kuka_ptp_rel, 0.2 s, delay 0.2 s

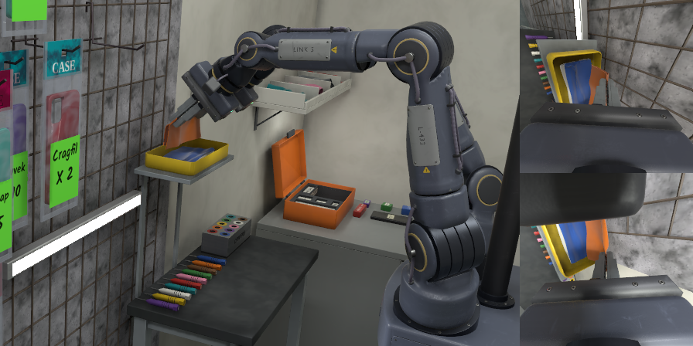R joints -39 42 2 61 -45 54 -43, 628 80 401, 70 10 -71, 71 5 70, 2. L joints -45 22 -41 83 -14 38 -75, 618 189 402, 70 1 -71, 71 5 70, 2. Torso joints 507. Base. Camera -66 1416 713, 36 -89 -28, -91 -40 10

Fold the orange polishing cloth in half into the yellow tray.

R: PTP_REL {A1 0.64, A2 1.22, A3 -0.23, A4 -0.22, A5 -0.17, A6 -1.29, A7 0.16}
R: GRIP(3.2)
L: PTP_REL {A1 1.67, A2 1.34, A3 0.78, A4 -0.17, A5 0.93, A6 -1.45, A7 -0.66}
L: GRIP(3.2)
